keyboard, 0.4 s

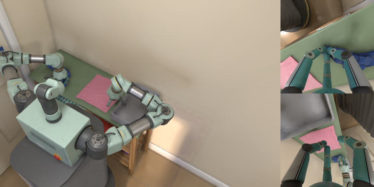R -86 1223 886, -20 95 24, -97 -17 -15, 24, tips 0 -10 147, 34 20 147, -9 5 146. L -442 1360 1094, 0 100 0, -90 0 43, 2, tips 0 8 147, 7 -5 148, -8 -6 147. Base. Camera 1388, 6 79 61, 100 -7 0

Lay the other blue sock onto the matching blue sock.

R> x1 L> a14 r30 w54 i3 q8 j1 x2
